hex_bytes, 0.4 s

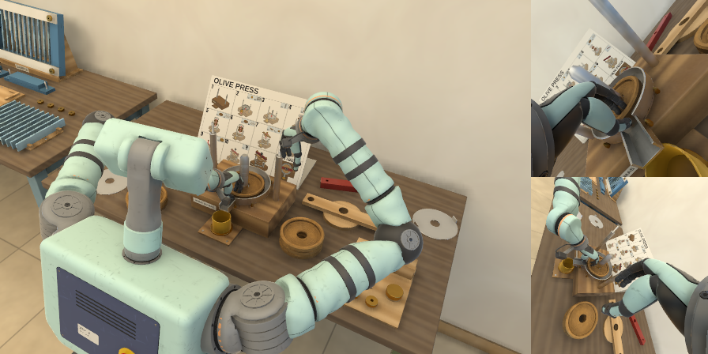R 89 602 827, 0 100 0, -37 0 93, 44, tips 13 11 105, 18 68 106, 3 68 105. L -56 851 984, 12 97 23, -53 26 -80, 16, tips 13 -27 103, 20 -56 105, 5 -56 105. Base. Camera 1720, 3 62 78, 100 -5 0

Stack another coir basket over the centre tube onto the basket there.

7F77FE80380080080073480080080080080080080080080070C7FC6547FF8338C09EE7F882B7FF8087D980080F7CD803800800800
